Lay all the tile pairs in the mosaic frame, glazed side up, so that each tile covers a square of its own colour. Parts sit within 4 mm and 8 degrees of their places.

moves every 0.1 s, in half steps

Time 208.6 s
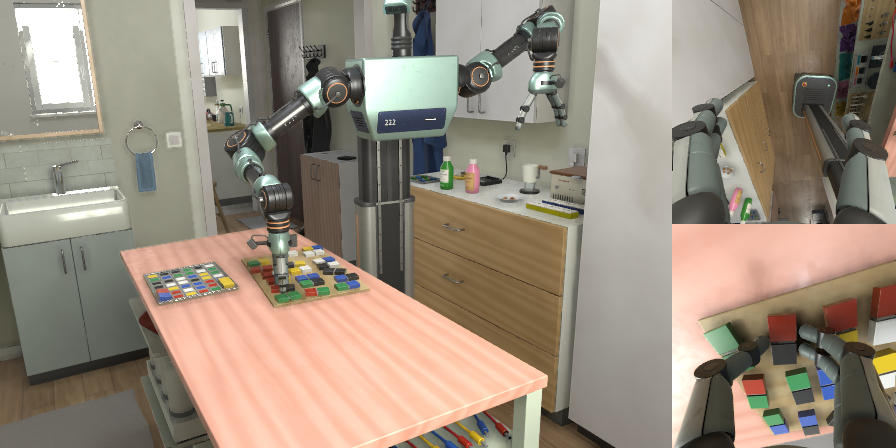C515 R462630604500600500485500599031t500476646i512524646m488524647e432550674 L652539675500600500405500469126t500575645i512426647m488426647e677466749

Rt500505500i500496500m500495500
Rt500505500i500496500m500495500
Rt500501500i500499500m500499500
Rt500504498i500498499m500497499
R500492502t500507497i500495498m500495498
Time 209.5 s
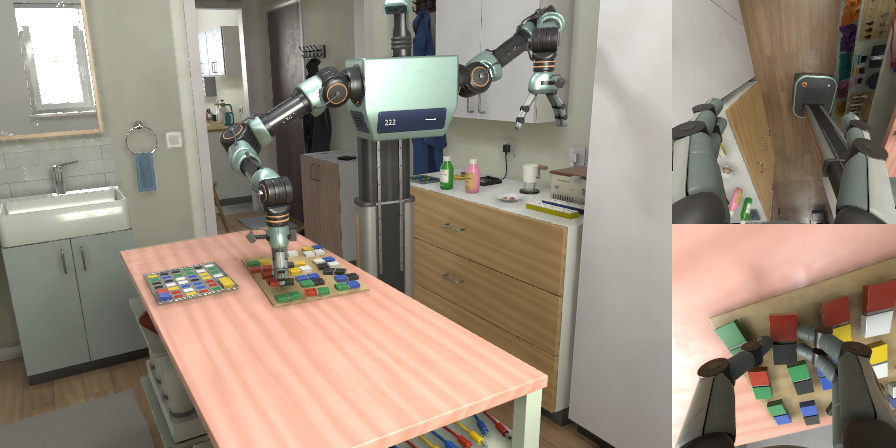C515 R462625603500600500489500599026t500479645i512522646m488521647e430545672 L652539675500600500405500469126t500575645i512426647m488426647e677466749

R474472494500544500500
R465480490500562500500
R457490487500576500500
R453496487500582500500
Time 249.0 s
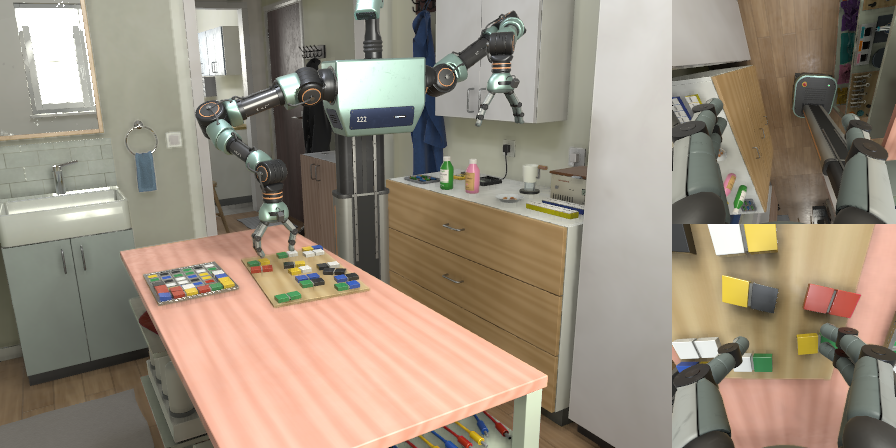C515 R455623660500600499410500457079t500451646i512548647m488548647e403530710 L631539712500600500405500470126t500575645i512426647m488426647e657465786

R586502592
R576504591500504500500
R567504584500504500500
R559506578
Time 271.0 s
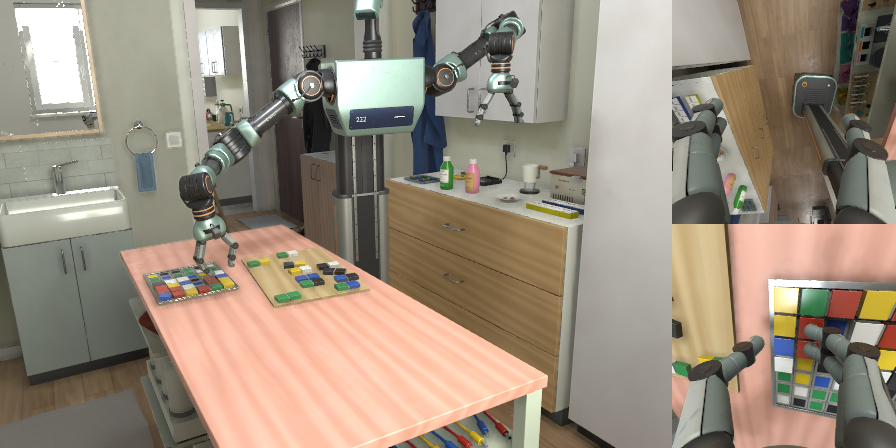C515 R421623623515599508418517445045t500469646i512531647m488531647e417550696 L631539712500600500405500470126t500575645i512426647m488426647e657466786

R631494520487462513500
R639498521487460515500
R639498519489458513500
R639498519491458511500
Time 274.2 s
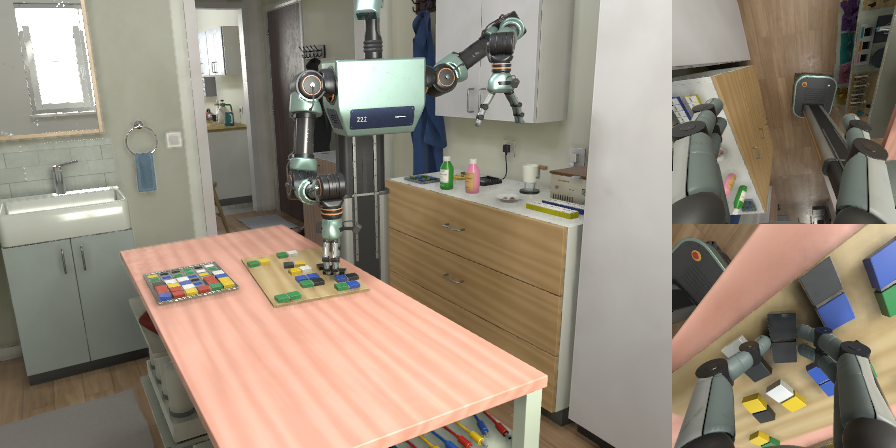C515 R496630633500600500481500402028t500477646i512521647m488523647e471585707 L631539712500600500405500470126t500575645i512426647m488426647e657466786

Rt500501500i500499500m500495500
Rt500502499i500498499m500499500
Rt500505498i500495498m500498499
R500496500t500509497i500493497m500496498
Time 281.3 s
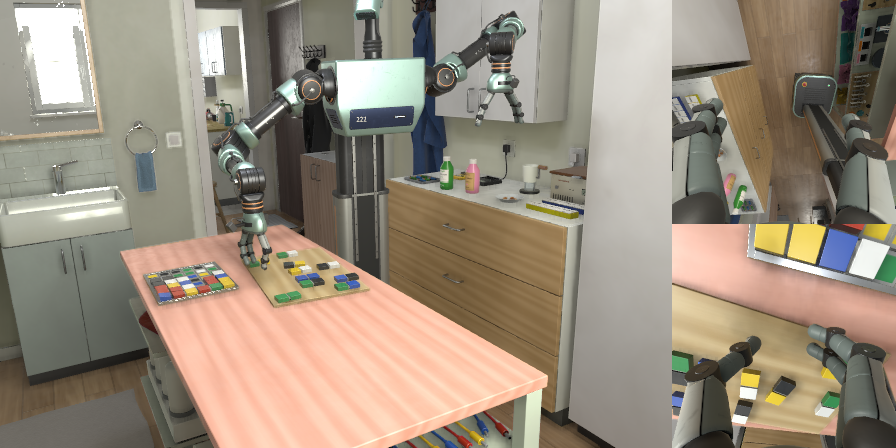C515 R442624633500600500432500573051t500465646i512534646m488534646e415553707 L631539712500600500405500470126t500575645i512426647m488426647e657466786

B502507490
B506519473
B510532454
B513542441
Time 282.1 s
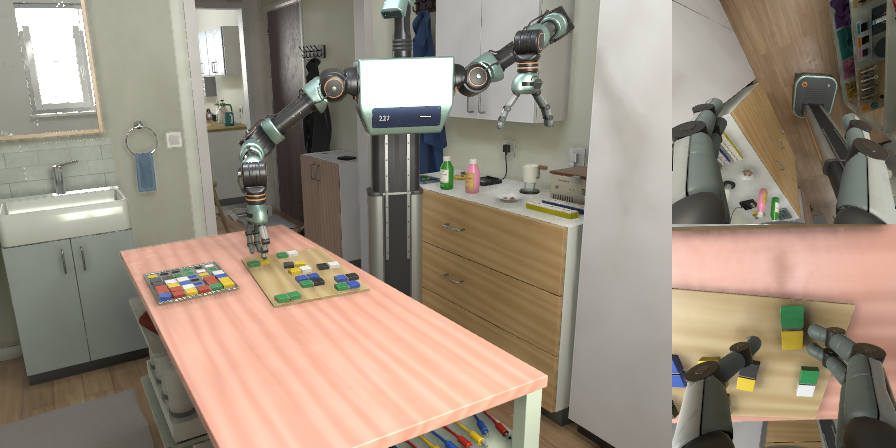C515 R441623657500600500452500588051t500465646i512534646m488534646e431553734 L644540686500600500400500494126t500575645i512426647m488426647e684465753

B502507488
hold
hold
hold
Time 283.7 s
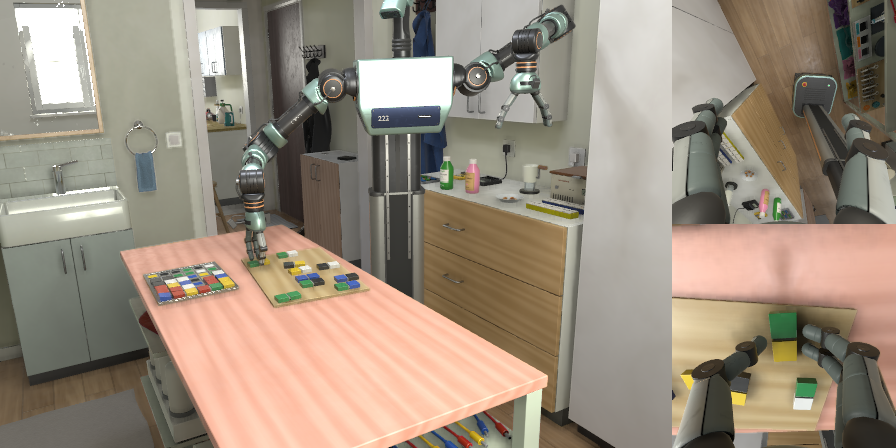C515 R439630658500600500453500588037t500473646i512528646m488527646e435557736 L642539685500600500400500495126t500575645i512426647m488426647e686466750

Rt500506500i500495500m500495500
Rt500506500i500495500m500495500
R500498502t500506500i500495500m500495500
Rt500506500i500495500m500495500
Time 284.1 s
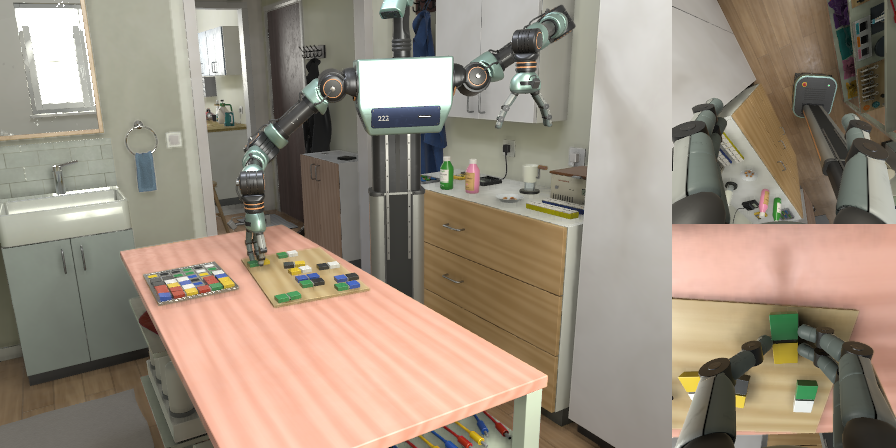C515 R439630658500600500453500588027t500479646i512523647m488523647e436558736 L642539685500600500400500495126t500575645i512426647m488426647e686466750

R500498502500502500500t500502499i500499500m500499500
Rt500505498i500498499m500497499
R500492502t500508497i500495498m500495498
R500484502t500510497i500493498m500493498
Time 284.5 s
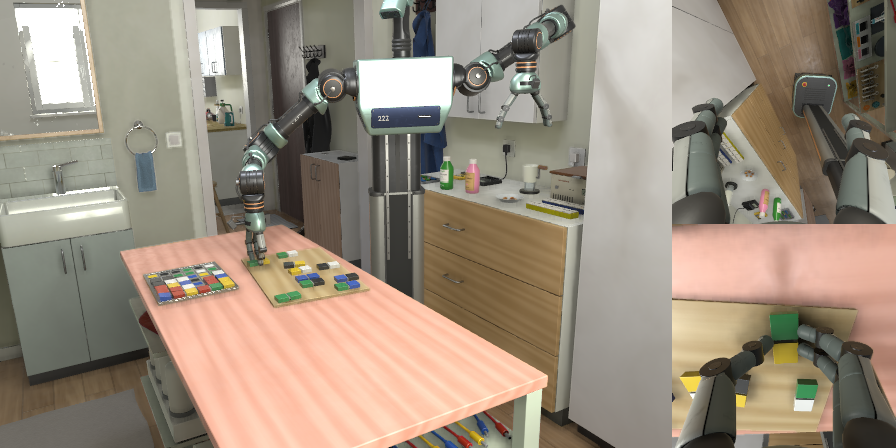C515 R439629658500600500454500589026t500480646i512523646m488522647e436557736 L642539685500600500400500495126t500575645i512426647m488426647e686466750

R496474502500496500500t500509497
R488470501500490500500t500509497i500493498m500492498
R462470502500476500500
R434474500500458500500
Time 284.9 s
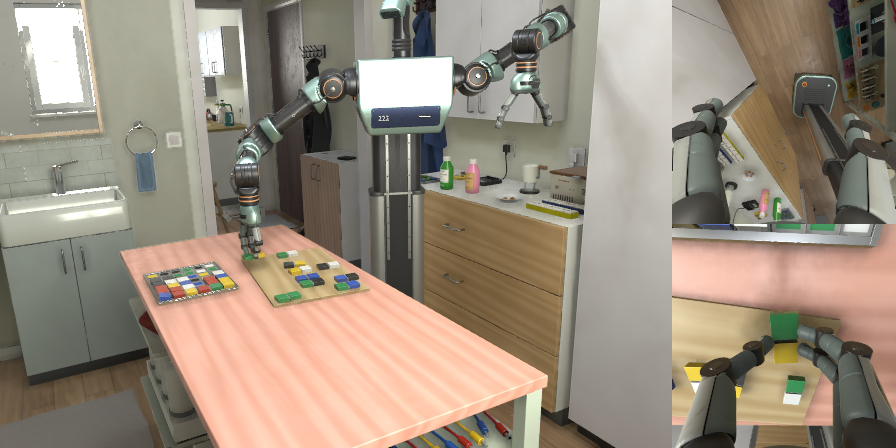C515 R433624658500600500443500582025t500480646i512522646m488522647e431551736 L642539685500600500400500495126t500575645i512426647m488426647e686466750

R406482500500440500500
R392492499500430500500
R384496499500426500500
R386496499498426502500
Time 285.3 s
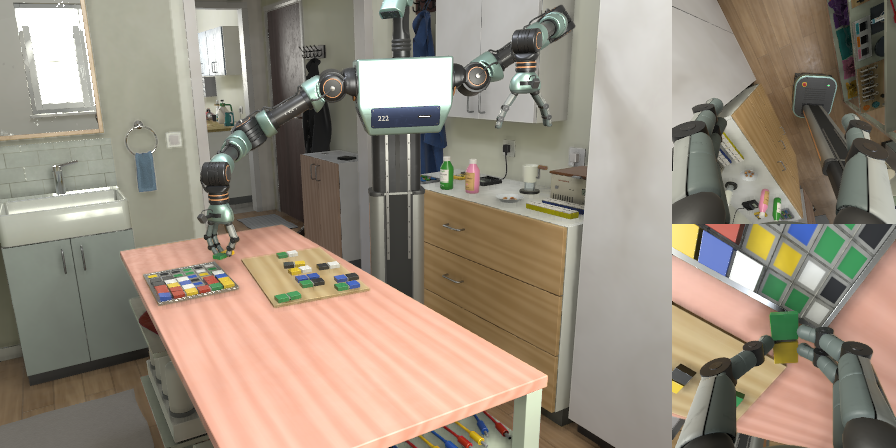C515 R410623657500600500411500546025t500480646i512522646m488522647e427544733 L642539685500600500400500495126t500575645i512426647m488426647e686466750

R388498499497426510500
R386498499497424516500
R386500499499424518500
R388500499499426520500
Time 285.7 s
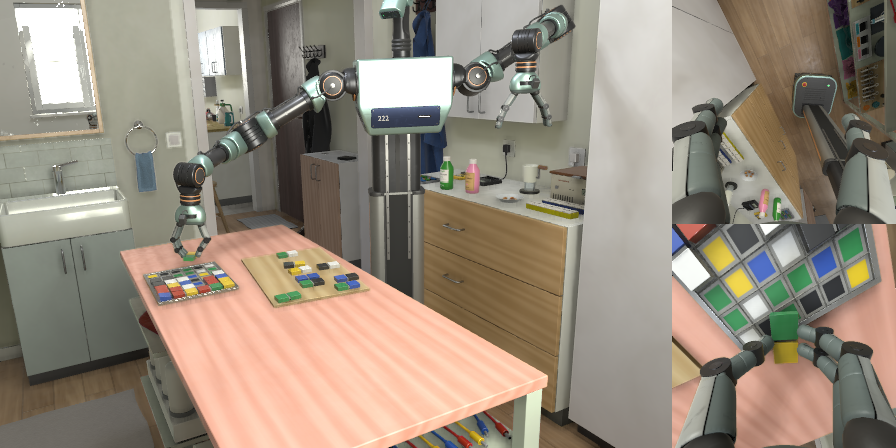C515 R386623656491600496401491494025t500480646i512522646m488522647e428545727 L642539685500600500400500495126t500575645i512426647m488426647e686466750

R402502500501434516500
R426502501503450512500
R458502501504468506500
R482498501502486504500
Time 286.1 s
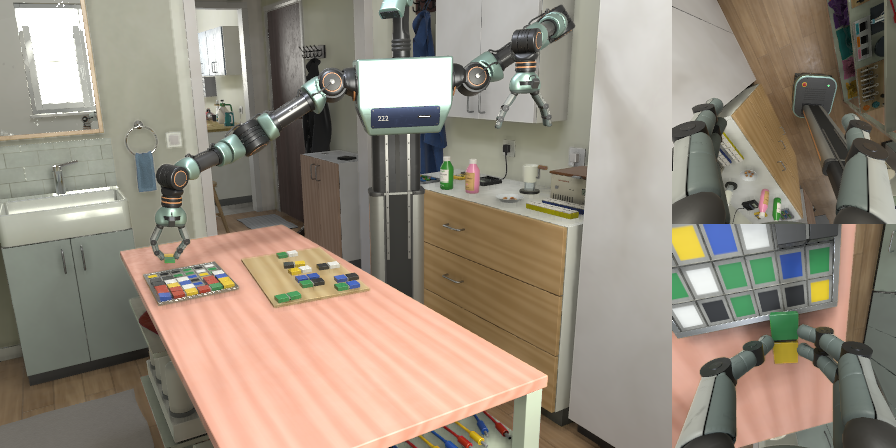C515 R372624656487599494408485463025t500480646i512522646m488522647e431546718 L642539685500600500400500495126t500575645i512426647m488426647e686466750

R496498500500496502500
R500496502
hold
R502496502
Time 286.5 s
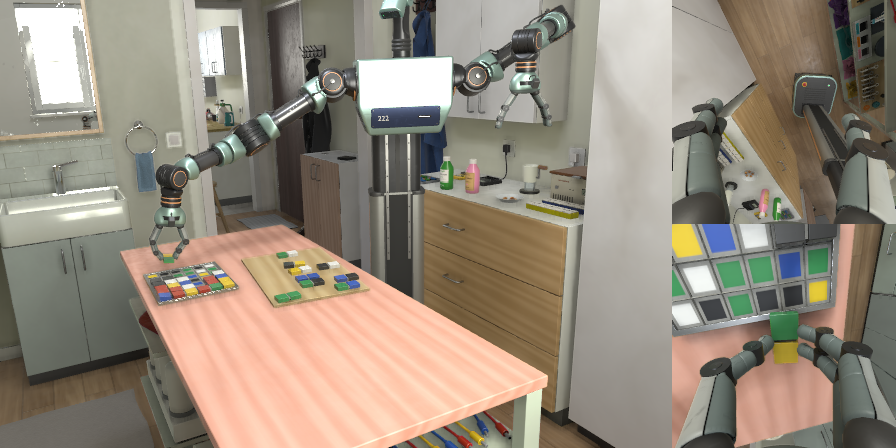C515 R372624656486599494409485463025t500480646i512522646m488522647e431546717 L642539685500600500400500495126t500575645i512426647m488426647e686466750

hold
B501492507
B504478518
B507465529
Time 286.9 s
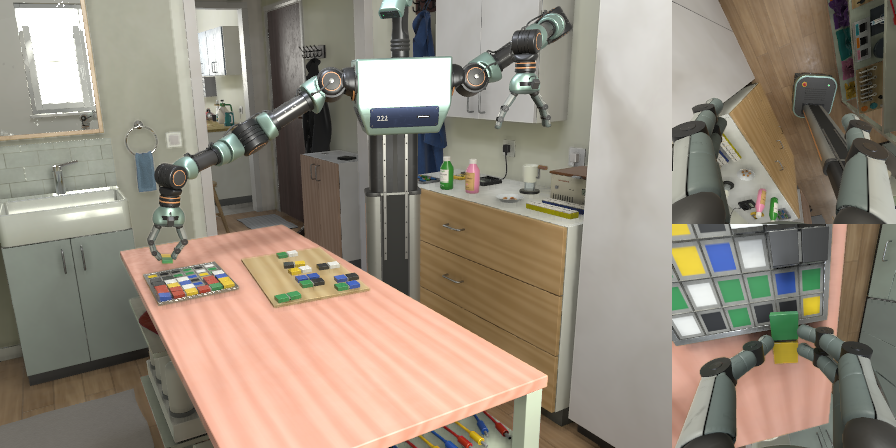C515 R372622649485599493410484460025t500480646i512522646m488522647e428546714 L641539688499600500400499492126t500575645i512426647m488426647e682466752

B507463530
B505471523
hold
hold
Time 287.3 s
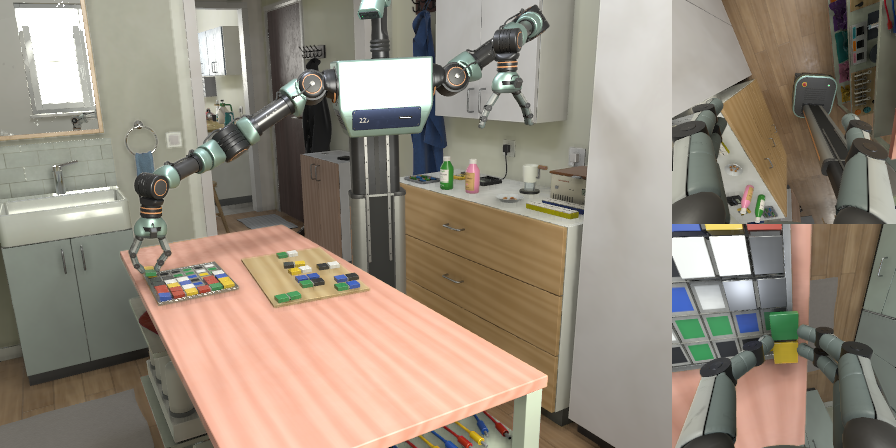C515 R364626636488599493412486455025t500480646i512522646m488522647e420546703 L630538688502600501401502486126t500575645i512426647m488426647e671466758

hold
hold
hold
hold
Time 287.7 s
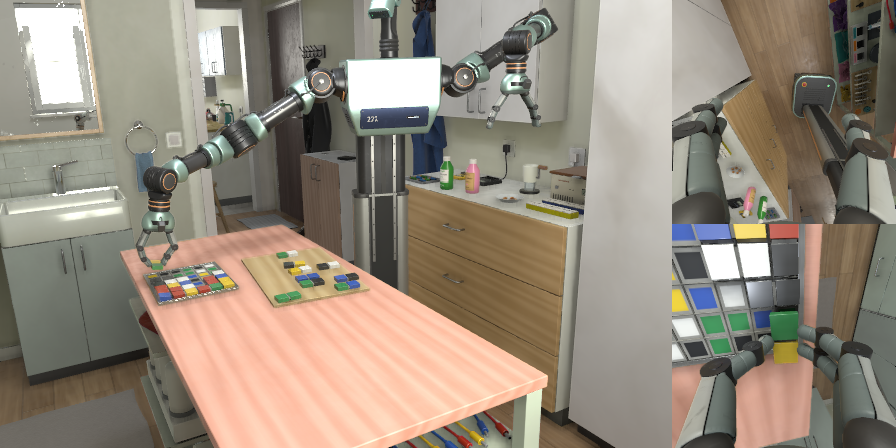C515 R369622637486599493412484455025t500480646i512522646m488522647e421546703 L636539690500600500401500486126t500575645i512426647m488426647e672466758

hold
hold
hold
hold
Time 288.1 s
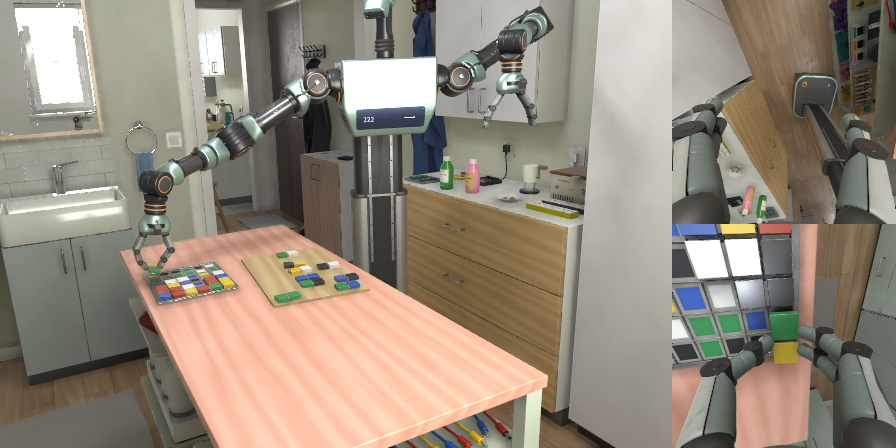C515 R367624637487599493412485455025t500480646i512522646m488522647e420546703 L633539689500600500401500487126t500575645i512426647m488426647e672466757

R502498504
R496510502500498500500
R494520502
R496522502
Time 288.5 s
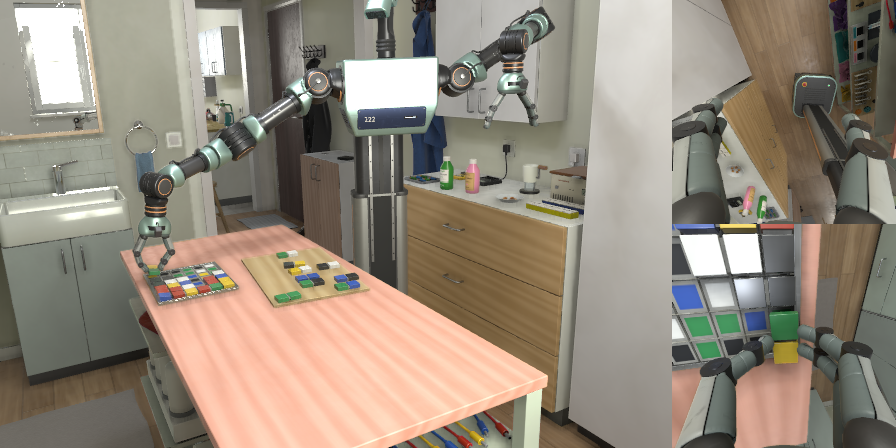C515 R366627637487599493412485454025t500480646i512522646m488522647e422546701 L634539689500600500401500487126t500575645i512426647m488426647e672466758

R500518502
R502510502
R502504502
R502500502
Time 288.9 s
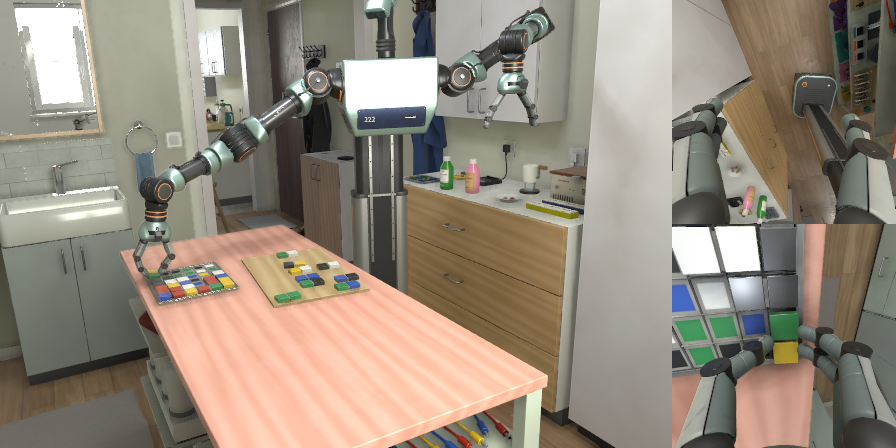C515 R366629637486599493412485454025t500480646i512522646m488522647e424547699 L634539689500600500401500487126t500575645i512426647m488426647e672466758

hold
hold
hold
hold
R502498502t500504499i500497499m500496499
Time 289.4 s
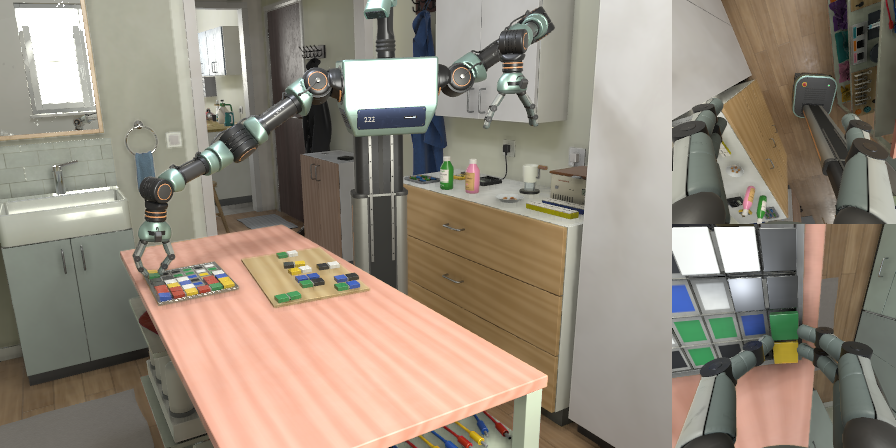C515 R366629637486599493412485454025t500480646i512522646m488522647e424547698 L634539689500600500401500487126t500575645i512426647m488426647e672466758

Rt500499500i500499500m500499500
R502494502t500498500i500502500m500502500
R502488502t500498500i500503500m500503500
R502480502t500497500i500505500m500504500
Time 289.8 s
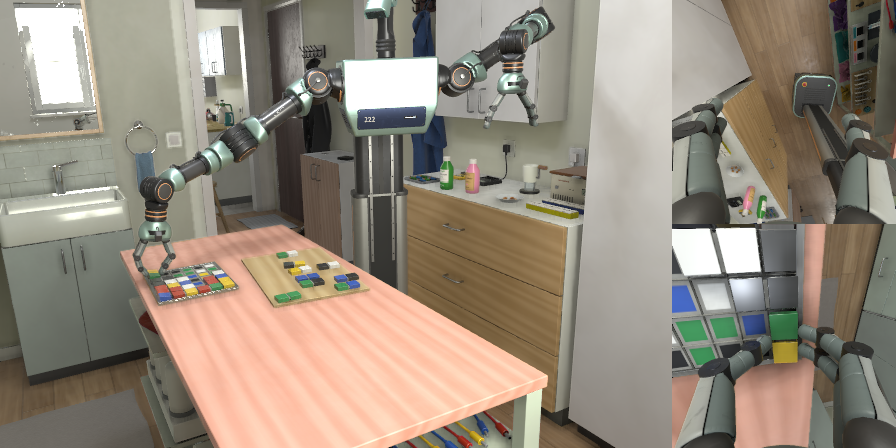C515 R366629637486599493412485454029t500478646i512524646m488524647e423547699 L634539689500600500401500487126t500575645i512426647m488426647e672466758

R508474503500498500500t500491500i500508500m500508500
R532472498500490502500t500490500m500506500
R563474494502482500500i500504500
R601482488506470498500
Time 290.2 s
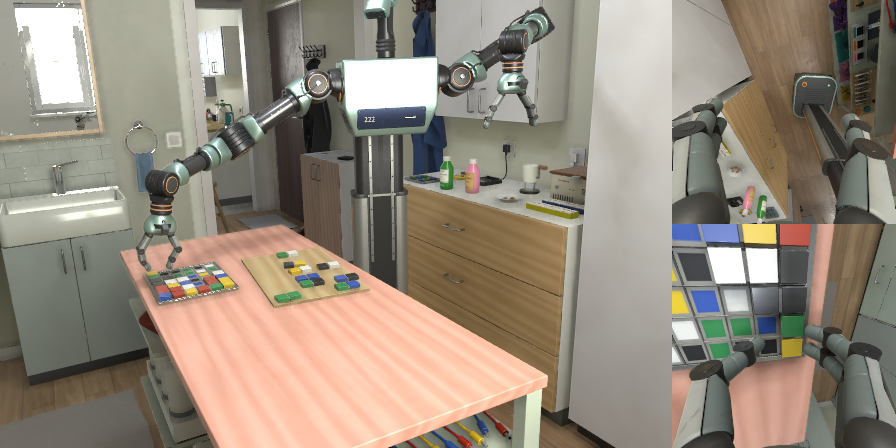C515 R372624636486599492416484449045t500469646i512531647m488530647e420546707 L634539689500600500401500487126t500575645i512426647m488426647e672466758

R629486484508462497500
R645494483508458495500
R647496483508458493500
R645498483509456491500
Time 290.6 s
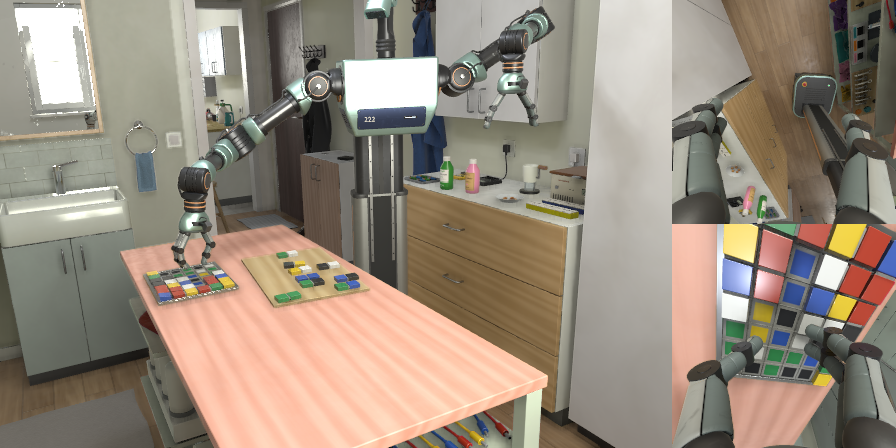C515 R401622633491599495434490426047t500467646i512531647m488531647e420550713 L634539689500600500401500487126t500575645i512426647m488426647e672465757

R641498481509456491500
R645498481509456491500
R643498481507458490500
R643498481504458492500
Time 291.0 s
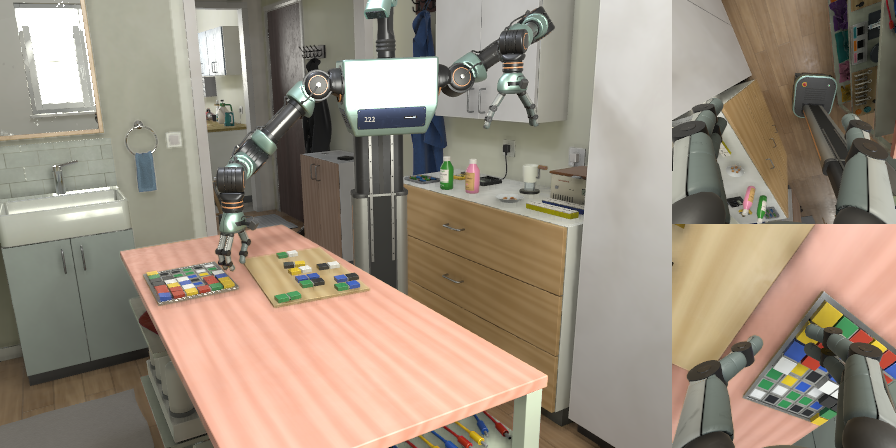C515 R431622629498600499460498409047t500467646i512531647m488531647e431562709 L634539689500600500401500487126t500575645i512426647m488426647e672466758

R645498481502456496500
R645498483500456498500
R641498485500458498500
R645500483500458498500
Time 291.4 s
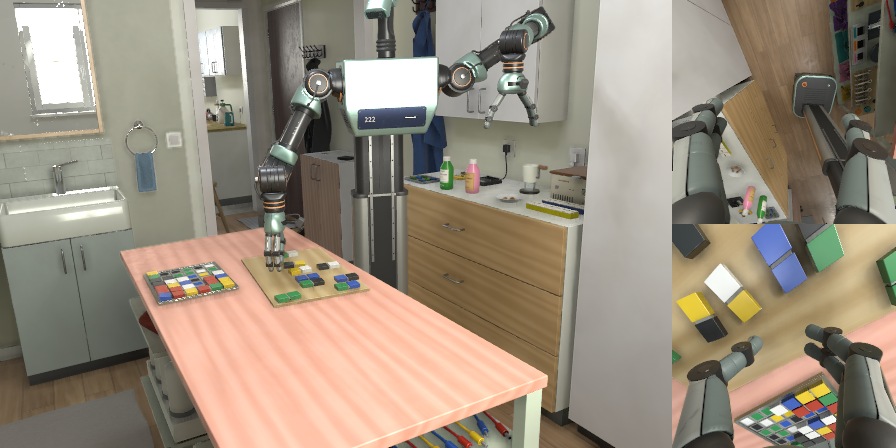C515 R461622625500600500490500400047t500467646i512531647m488531647e453575703 L634539689500600500401500487126t500575645i512426647m488426647e672466758

R647504481500456500500
R641508483500458500500
R641510483500458500500
R617512487500464500500
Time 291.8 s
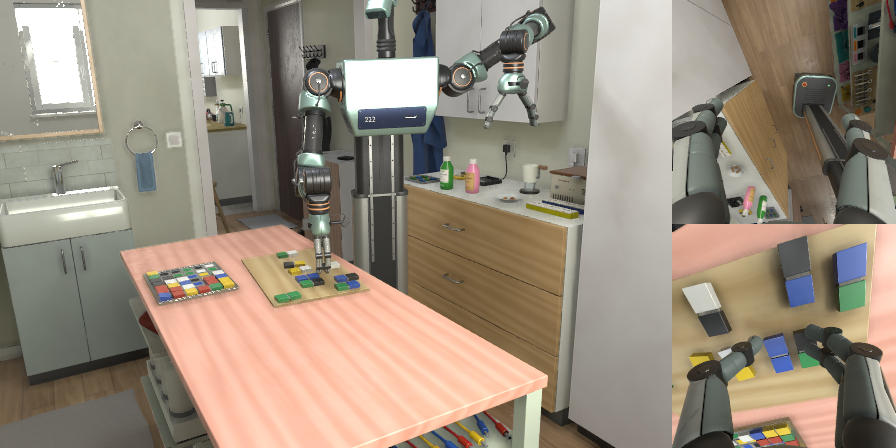C515 R491624621500600500521500402047t500467646i512531647m488531647e481581698 L634539689500600500401500487126t500575645i512426647m488426647e672466758

R591512490500472500500
R548508495500484500500
R520504499
hold
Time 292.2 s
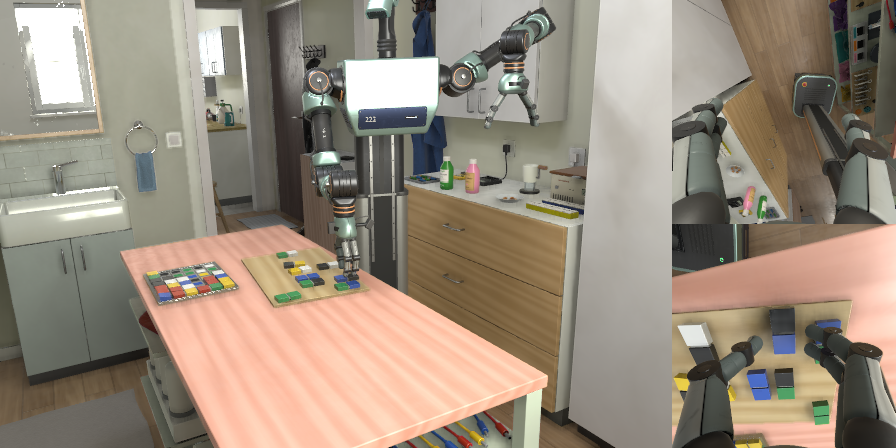C515 R505626619499600500534500406047t500467646i512531647m488531647e493580697 L634539689500600500401500487126t500575645i512426647m488426647e672466758

hold
hold
hold
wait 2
R496500500
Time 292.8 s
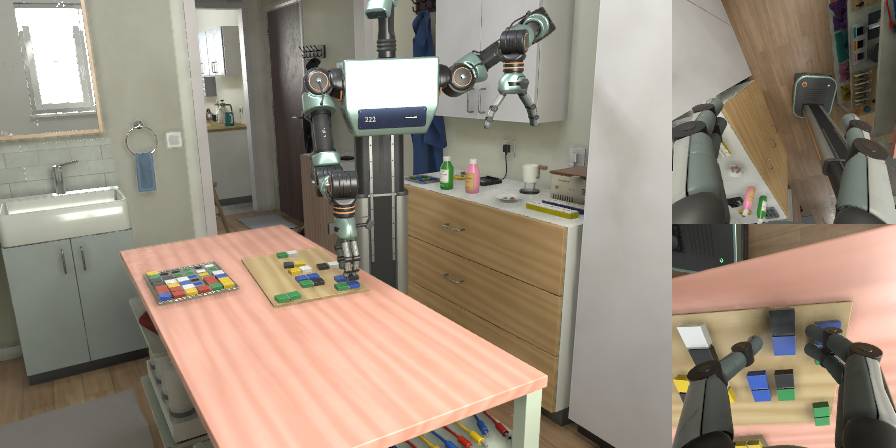C515 R505626619500600500534500406047t500467646i512531647m488531647e493580697 L634539689500600500401500487126t500575645i512426647m488426647e672466758

R494500500
hold
hold
hold
R500508506t500506500i500495500m500495500
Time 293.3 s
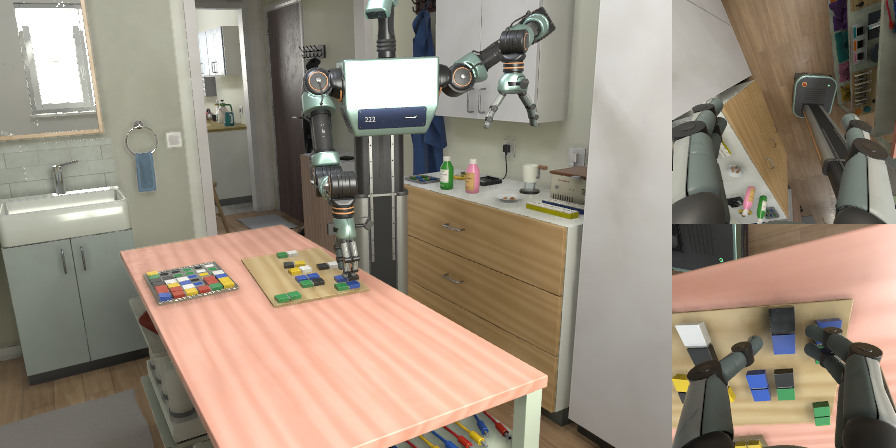C515 R504626619500600500534500406047t500467646i512531647m488531647e493580697 L634539689500600500401500487126t500575645i512426647m488426647e672466758

R501518508500498500500
R502520506t500506500i500495500m500494500
R500514502t500506499i500495500m500495500
Rt500506500i500495500m500495500
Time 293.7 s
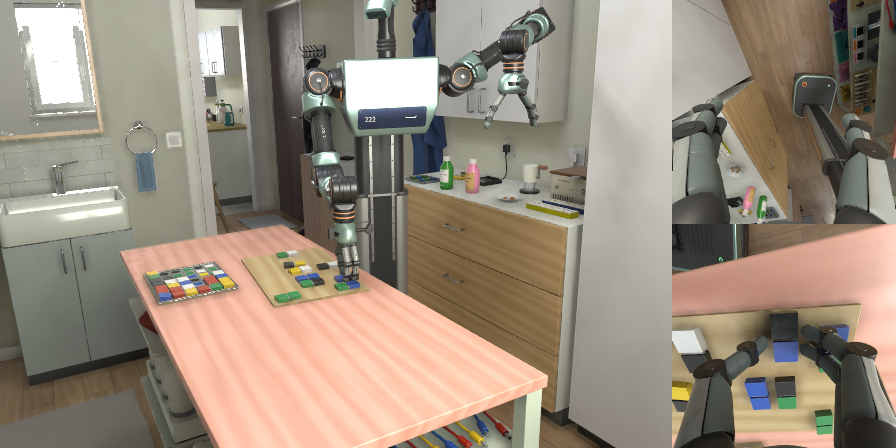C515 R505630620500600500535500406034t500474646i512526646m488525647e493581698 L634539689500600500401500487126t500575645i512426647m488426647e672466758

Rt500506500i500495500m500495500
R498498502t500505500i500495500m500494500
Rt500501500i500495500m500499500
Rt500504499i500498500m500497499
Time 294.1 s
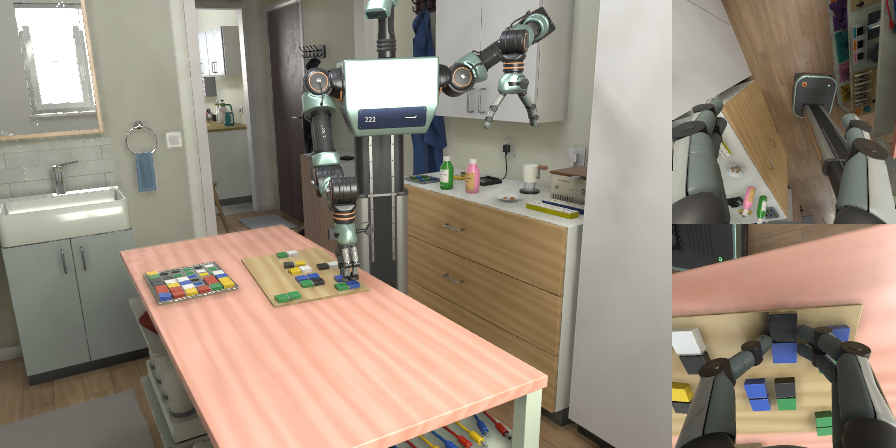C515 R505630620500600500535500406027t500477646i512521647m488522647e493581698 L634539689500600500401500487126t500575645i512426647m488426647e672466758

R498498502t500508497i500496498m500495498
R498492502t500511496i500495498m500493498
R498486502i500494498m500493498
R494478502498498498500i500493498m500492498
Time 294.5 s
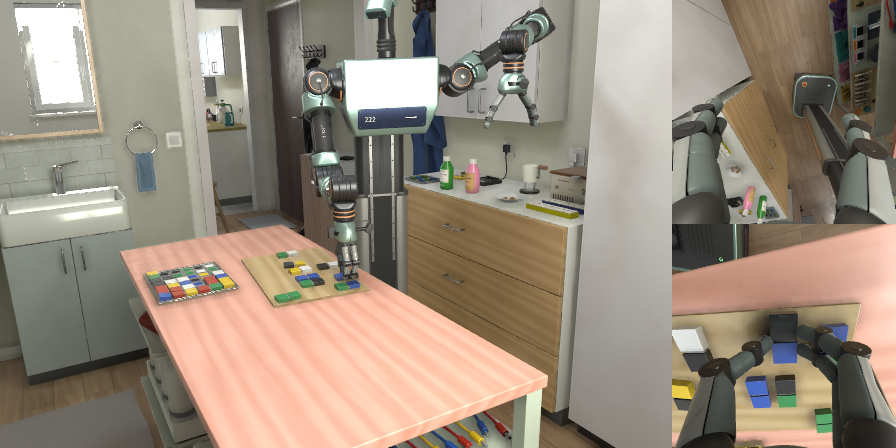C515 R504628620500600500535500406025t500479645i512522647m488521647e493581698 L634539689500600500401500487126t500575645i512426647m488426647e672466758

R484474503500494498500
R455474509500484500500
R423476513500472500500
R391484519500460500500
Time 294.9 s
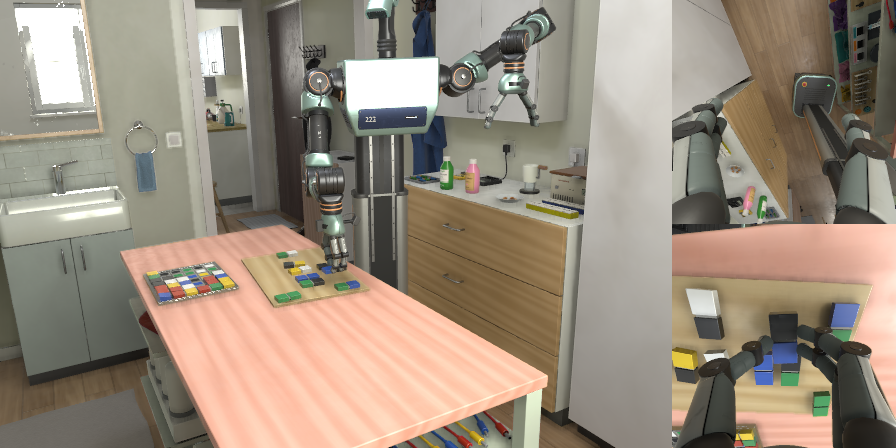C515 R494624621500600500548500412025t500479645i512522646m488521647e485581699 L634539689500600500401500487126t500575645i512426647m488426647e672466758

R370492522500454500500
R364496525500452500500
R362498525500450500500
R366498524500450500500
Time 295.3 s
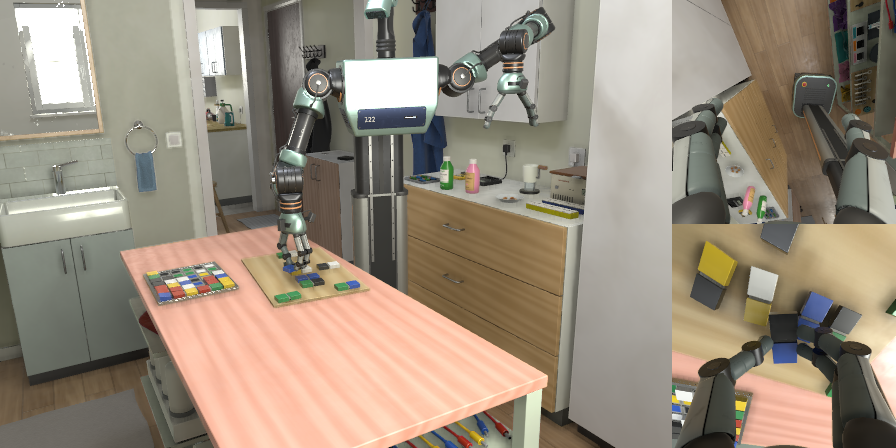C515 R465623626500600500576500435025t500479645i512522646m488521647e459578704 L634539689500600500401500487126t500575645i512426647m488426647e672466758

R366498524502450500500
R368498522500452502500
R368498522498452504500
R370498524497452508500
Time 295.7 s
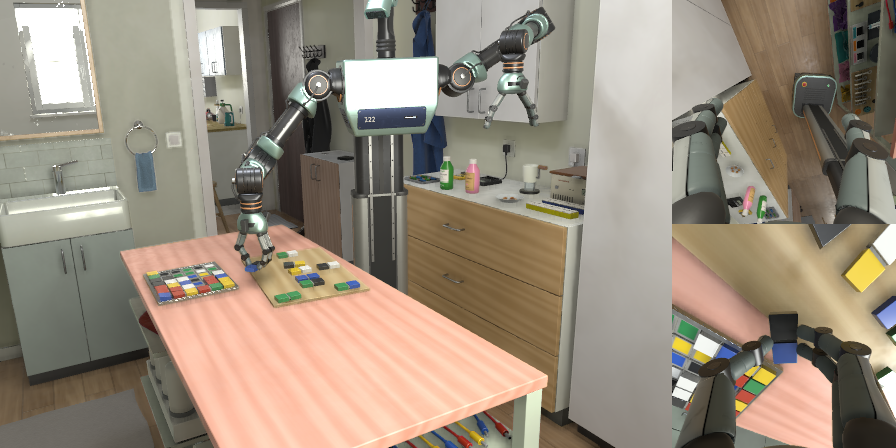C515 R437623630498600499594501466025t500479645i512522646m488521647e436567710 L634539689500600500401500487126t500575645i512426647m488426647e672466758

R368498524497450510500
R370498524497450514500
R366496526497450516500
R368498526497450516500
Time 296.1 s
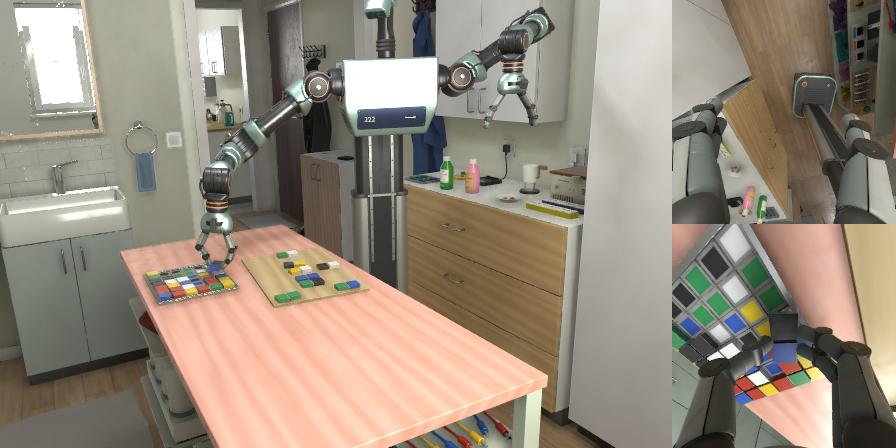C515 R409623635490599495599510500025t500479645i512522646m488521647e421552715 L634539689500600500401500487126t500575645i512426647m488426647e672466758

R370498524499452516500
R368500524501450514500
R372502522503452512500
R393502519503460510500
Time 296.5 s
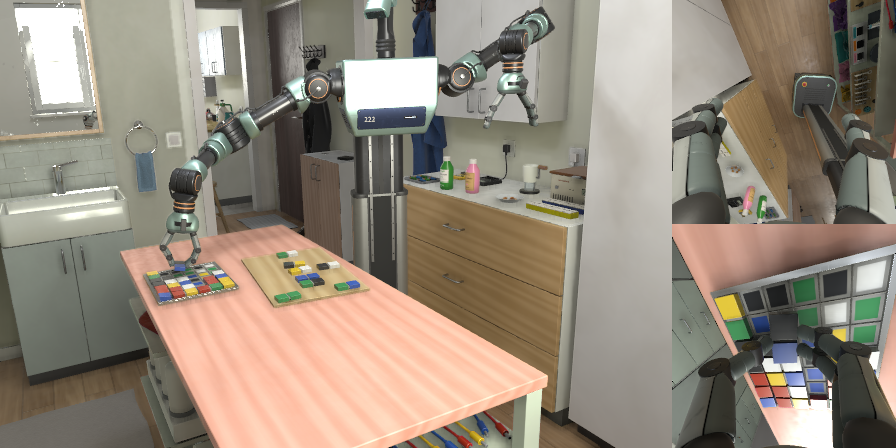C515 R382624639483598491592519534025t500479645i512522646m488521647e415543717 L634539689500600500401500487126t500575645i512426647m488426647e672466758

R419502517503468508500
R453500511502480504500
R482500505
hold
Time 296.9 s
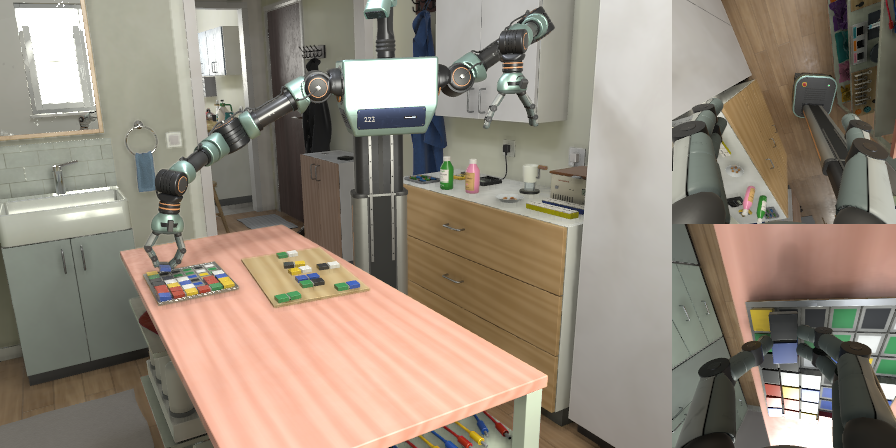C515 R373625640482598490587520545025t500479645i512522646m488521647e415543715 L634539689500600500401500487126t500575645i512426647m488426647e672466757

R502498502500500502500
R502496502
hold
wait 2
R504498502
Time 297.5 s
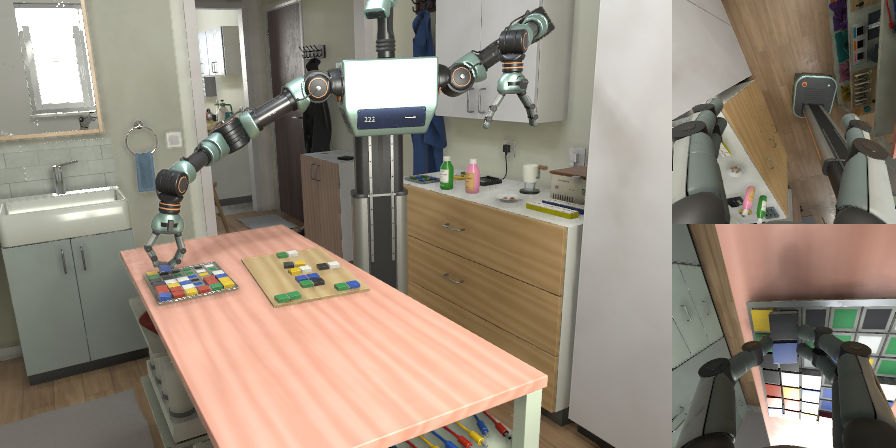C515 R373625640481598490587521545025t500479645i512522646m488521647e415543715 L634539689500600500401500487126t500575645i512426647m488426647e672466757

hold
R504496504
hold
hold
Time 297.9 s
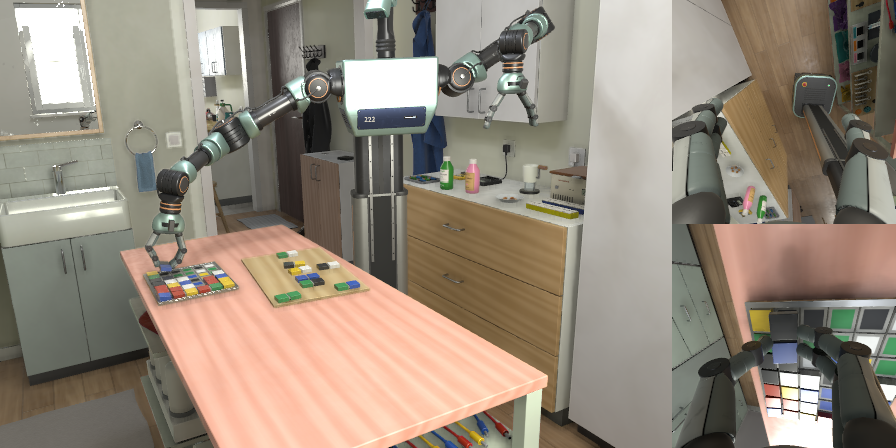C515 R373625641481598490587521545025t500479645i512522646m488521647e415542716 L634539689500600500401500487126t500575645i512426647m488426647e672466758

hold
R502508500
R502518498500498500500
R502520498
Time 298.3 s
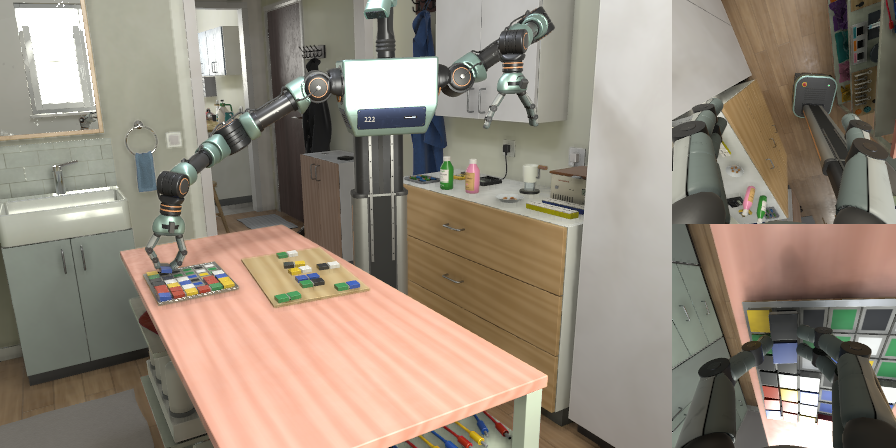C515 R374627640482598490587521545025t500479645i512522646m488521647e416545715 L634539689500600500401500487126t500575645i512426647m488426647e672466758

R502514502
hold
hold
R500498502
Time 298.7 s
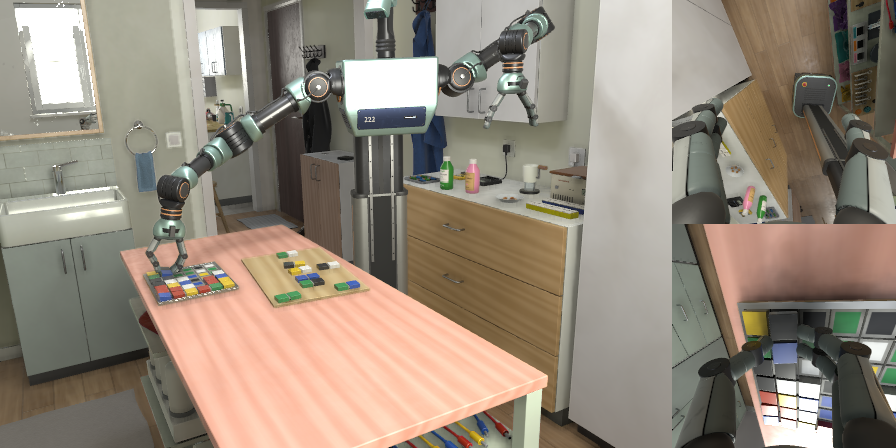C515 R374629640482598490587521545025t500479645i512522646m488521647e417546714 L634539689500600500401500487126t500575645i512426647m488426647e672466758

hold
hold
Rt500507498i500495498m500494498
R502498502t500502499i500498499m500498499
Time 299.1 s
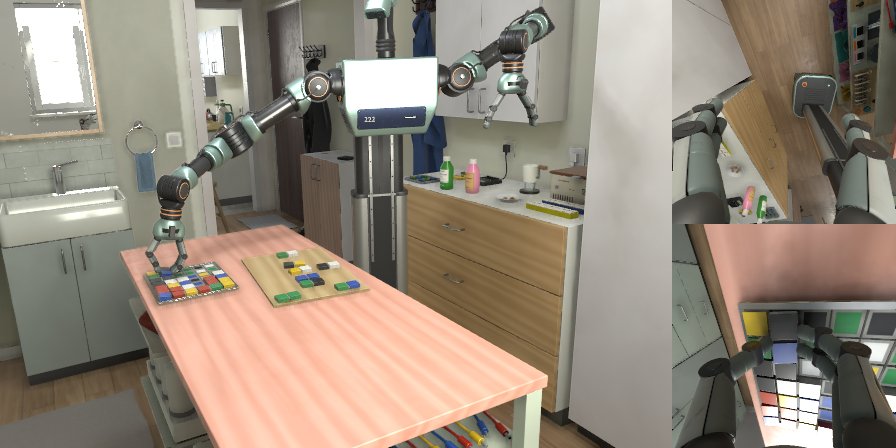C515 R374629640482598490587521545025t500479645i512522646m488521647e418546714 L634539689500600500401500487126t500575645i512426647m488426647e672466757

R502494502t500499500i500501500m500501500
R502490502t500498500i500502500m500502500
R502480502t500497500i500504500m500503500
R508474501t500496500i500505500m500504500
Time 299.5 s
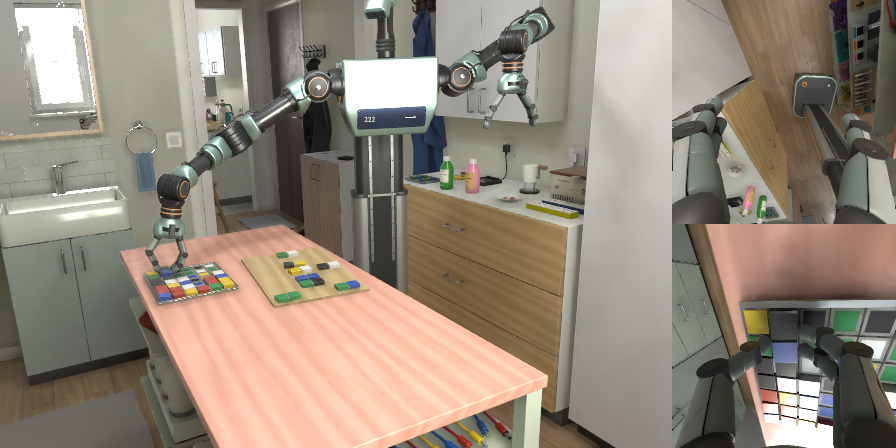C515 R374627640481598490587521545030t500477646i512524646m488523647e417545715 L634539689500600500401500487126t500575645i512426647m488426647e672466758

R530472496500502498500t500488500i500512500m500511500
R561474492502502496500t500481500i500519500m500518500
R597480486504502494500t500478500i500520500m500521500
R622488480505502490500
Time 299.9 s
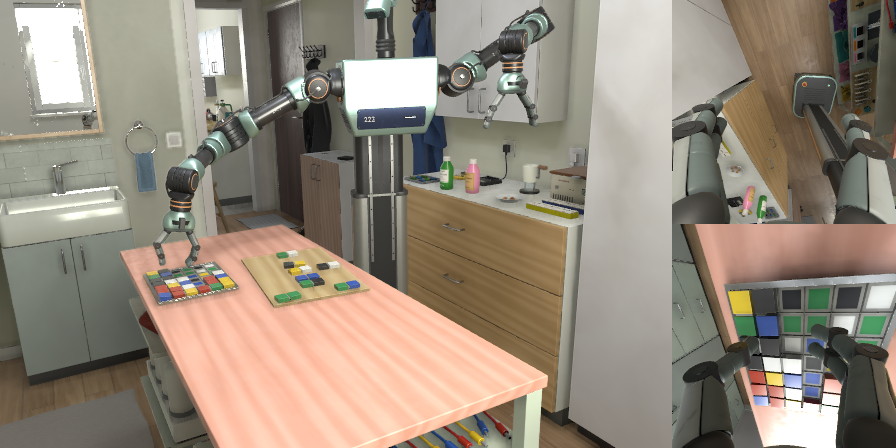C515 R385623638484598492588518545063t500459646i512540647m488539647e415542717 L634539689500600500401500487126t500575645i512426647m488426647e672466758

R634494476507504484500
R636496475507504482500
R640498475507504482500
R642498475507504484500
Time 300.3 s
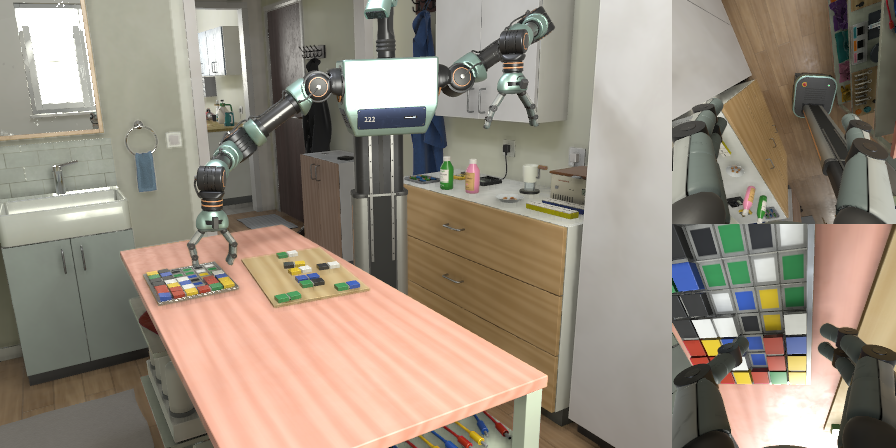C515 R414622633494600497590507543079t500451646i512547646m488547647e422553714 L634539689500600500401500487126t500575645i512426647m488426647e672465757

R642498475507504488500
R640498477504504492500
R638500477
R640502477500502498500
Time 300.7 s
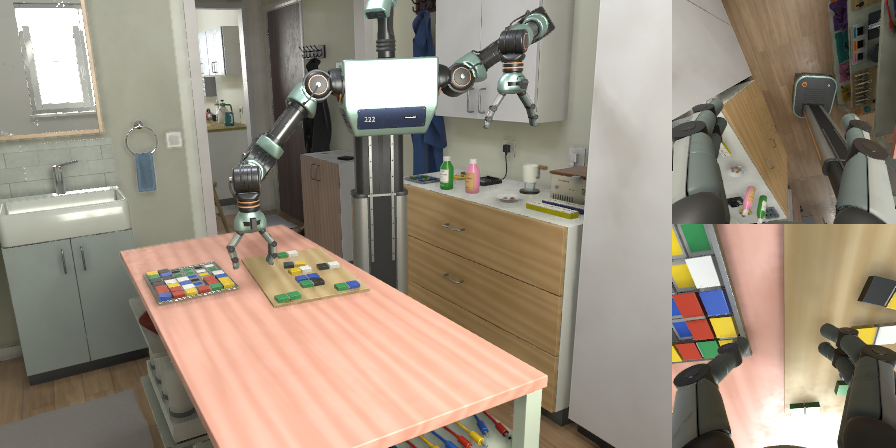C515 R444622628500600500591500541079t500451646i512547646m488547647e438568707 L634539689500600500401500487126t500575645i512426647m488426647e672466758

R638508477500504500500
R636512479500504500500
R615514481
R585512487500502500500
